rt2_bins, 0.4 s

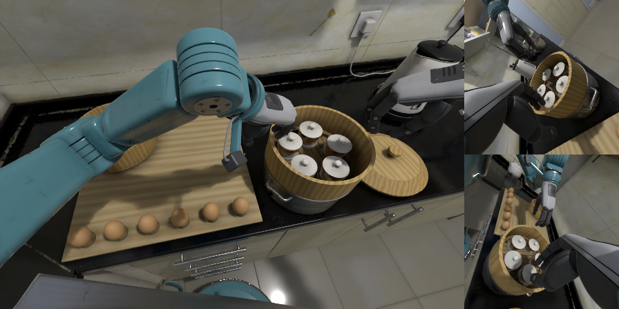R 439 -247 252, 8 -2 -100, 34 94 1, 18, tips 15 30 124, 21 64 125, 4 63 125. L 425 -26 215, 25 10 -96, -47 88 -3, 48, tips 15 -15 124, 21 -79 125, 4 -79 125. Base. Head 6 54. Camera 148 8 533, 58 6 -81, 11 -99 0

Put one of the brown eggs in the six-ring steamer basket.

0 128 130 126 132 139 123 208 128 128 128 128 128 128 128 128 128 112 134 120 125 144 178 126 128 128 128 128 128 128 128 128 128 128 128 128 128 128
